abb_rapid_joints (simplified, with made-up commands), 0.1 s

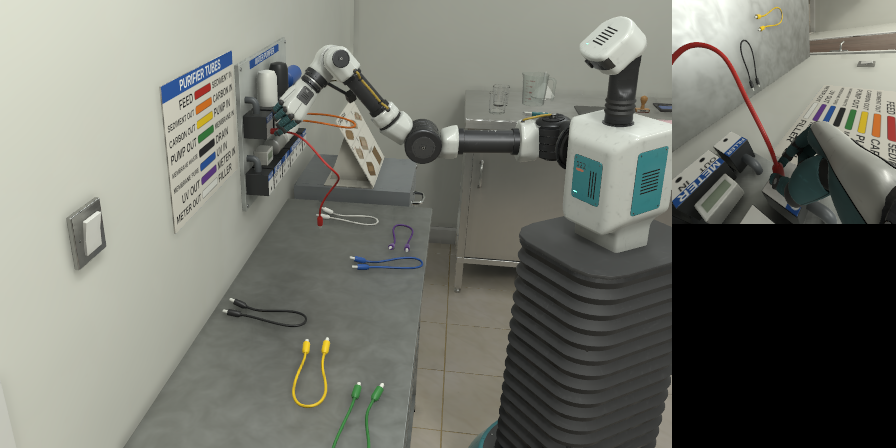R joints 85 29 57 25 -96 -90, 649 -519 1191, 47 -56 -68, 56 79 -26, 3, tips 19 33 123, 17 57 123, 7 45 63, -10 43 56, -22 42 51. Torso joints 296. Base. Camera 1261 1073 1668, -40 -82 -40, -90 44 0
MoveAbsJ [84.9,29.3,57.3,25.1,-96.3,-90.1], v10, fine, tool0;
g_MoveTo 2.7;
Set_thumb [18.6,33.4,123.3];
Set_index [16.8,57.1,123.3];
Set_middle [6.9,45.0,62.6];
Set_ring [-10.1,43.0,55.9];
Set_little [-22.0,41.8,51.1];
Set_torso [295.6];
Set_base [0.0,0.0,0.0];

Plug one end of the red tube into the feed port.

MoveAbsJ [86.1,29.4,54.3,24.5,-94.6,-91.4], v150, fine, tool0;
g_MoveTo 0.0;
Set_thumb [20.3,66.5,107.8];
Set_index [23.0,25.2,104.4];
Set_ring [-10.2,43.3,55.6];
Set_little [-21.4,41.4,51.2];
Set_base [-0.1,-0.3,0.0];
